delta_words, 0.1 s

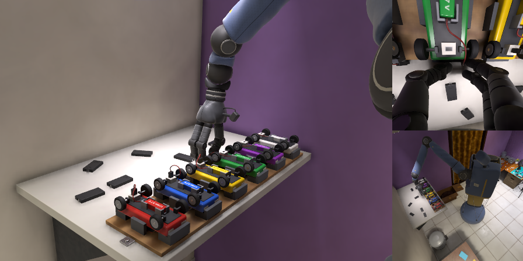R 44 395 956, -10 99 -13, -63 -17 -76, 23, tips 0 -23 176, 15 24 179, -15 21 178. Base. Camera 1231, 1 31 95, 100 -3 0

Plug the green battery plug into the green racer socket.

R left 1 down 3 near 5 tipaway 2 tipright 2 close 2t500500500i500496499m500500500 B500500500
